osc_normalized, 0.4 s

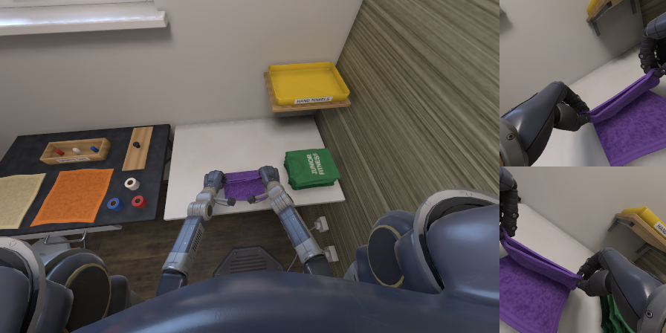R 468 -104 913, 39 9 -92, 92 4 39, 0, tips 15 40 125, 21 58 126, 4 53 126, -12 48 122, -28 50 109. L 467 74 912, 36 -22 -91, -92 7 -39, 0, tips 14 -37 125, 20 -53 126, 4 -52 126, -12 -47 122, -28 -49 110. Base. Head -6 60. Camera 98 -7 1665, 50 -5 -87, -11 -99 0

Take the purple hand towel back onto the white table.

[-0.053, -0.002, -0.069, -0.009, 0.024, 0.001, 1.00, 0.000, 0.000, 0.000, 0.000, 0.000, 0.000, 0.000, 0.000, 0.000, 0.000, 0.000, 0.000, 0.000, 0.000, 0.000, -0.051, 0.001, -0.077, 0.003, 0.026, -0.001, 1.00, 0.000, 0.000, 0.000, 0.000, 0.000, 0.000, 0.000, 0.000, 0.000, 0.000, 0.000, 0.000, 0.000, 0.000, 0.000, 0.000, 0.000, 0.000, 0.000, 0.000]
